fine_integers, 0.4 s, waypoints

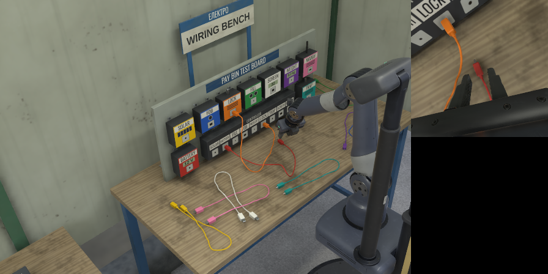R 517 -39 62, 48 -15 -87, -28 -96 1, 31. Base. Camera -602 1150 1242, 67 -46 -58, -62 -78 -8
51728,-3890,6228,29303,-4195,7846,3070,0,0,0

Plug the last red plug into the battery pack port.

53100,-4024,3784,29691,-2739,8023,3070,-1,2,0
